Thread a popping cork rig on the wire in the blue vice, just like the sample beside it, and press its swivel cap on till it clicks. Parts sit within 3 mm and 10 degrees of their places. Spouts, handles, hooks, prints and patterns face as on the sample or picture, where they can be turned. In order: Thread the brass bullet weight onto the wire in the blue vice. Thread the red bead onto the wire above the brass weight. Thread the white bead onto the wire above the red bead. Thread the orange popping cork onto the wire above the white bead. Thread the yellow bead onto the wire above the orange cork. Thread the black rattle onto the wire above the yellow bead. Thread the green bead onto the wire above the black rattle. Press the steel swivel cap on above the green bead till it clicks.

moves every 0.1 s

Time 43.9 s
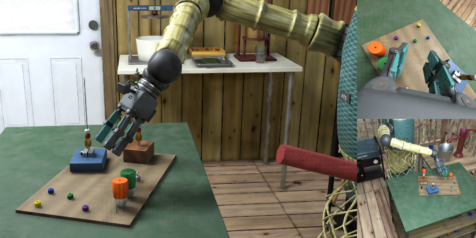C517 R460600515444575466448500585045e524522645

R507502473501481498500e496512493
R507502473501481498503
R507503473501481498500
R508503473501482499500
R509503474501482499500
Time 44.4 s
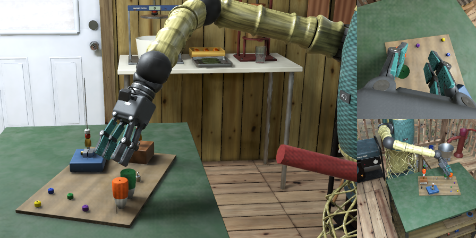C517 R463601500461578451422500562048e522528639

R510503475502481499500
R508503477502483499500
R507502480501486499500
R505501488500491499500
R502500497500497500500
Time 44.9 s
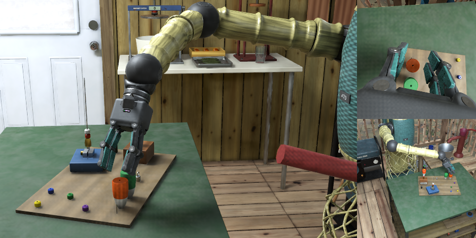C517 R467602489477580444408500538048e521537632

hold
hold
R500511500
R500523501500500500497
R500526501
